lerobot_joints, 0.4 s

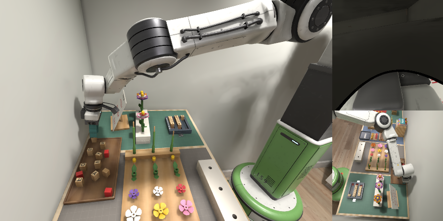R joints 3 79 122 73 100 54 106, 866 -307 59, 12 -2 -99, -17 -98 0, 25. Torso joints 569. Base. Camera 798 305 508, -35 -79 -49, -93 36 8
{"j1.pos": 2.5, "j2.pos": 78.8, "j3.pos": 122.2, "j4.pos": 73.0, "j5.pos": 100.4, "j6.pos": 53.9, "j7.pos": 105.8, "grip.pos": 27, "t1.pos": 569.4, "forward.pos": 0.0, "left.pos": 0.0, "turn_left.pos": 0.0}

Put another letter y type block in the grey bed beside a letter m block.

{"j1.pos": 2.9, "j2.pos": 78.0, "j3.pos": 122.4, "j4.pos": 71.9, "j5.pos": 100.6, "j6.pos": 53.5, "j7.pos": 106.2, "grip.pos": 27, "t1.pos": 569.3, "forward.pos": 0.0, "left.pos": 0.0, "turn_left.pos": 0.0}
